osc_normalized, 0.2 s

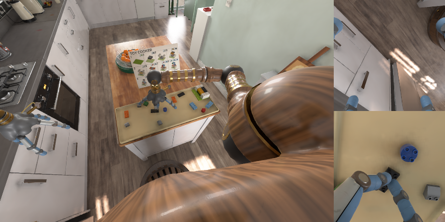R 562 -163 59, 0 0 -100, -85 53 0, 0, tips 0 -9 178, 136 0 166, 0 9 178, -137 0 165. L 579 504 162, 0 0 -100, 0 -100 0, 195, tips 0 110 179, 110 0 179, 0 -110 179, -110 0 179. Camera 99 -26 765, 48 -22 -85, -42 -91 0

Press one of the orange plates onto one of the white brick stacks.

[0.070, -0.271, 0.005, -0.004, -0.001, -0.255, 1.00, 0.000, 0.000, 0.000, 0.018, 0.000, -0.008, 0.000, 0.000, 0.000, -0.007, 0.000, -0.008, 0.000, 0.000, 0.000, 0.000, 0.000, 0.000, -1.00, 0.000, 0.000, 0.000, 0.000, 0.000, 0.000, 0.000, 0.000, 0.000, 0.000, 0.000, 0.000]
